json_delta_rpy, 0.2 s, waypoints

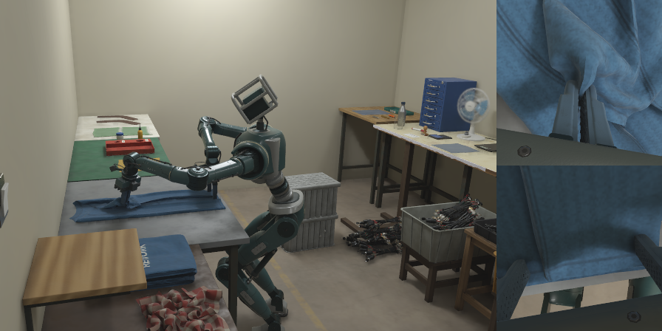R 242 140 818, -1 2 -100, 45 -89 -3, 105. L 576 424 857, 26 -11 -96, -41 -91 -1, 5. Base. Camera -256 2297 1639, 14 -95 -29, -99 -15 2

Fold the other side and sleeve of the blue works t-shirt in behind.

{"right": {"position": {"x": 0.5, "y": -0.7, "z": -1.0}, "rotation": {"roll": -0.2, "pitch": 0.3, "yaw": 0.0}, "grip": 0.97}, "left": {"position": {"x": 33.9, "y": -20.1, "z": 46.2}, "rotation": {"roll": 0.0, "pitch": -0.1, "yaw": 0.0}, "grip": 0.02}, "base": {"forward": -0.1, "left": -0.1, "turn_left": 0.0}}
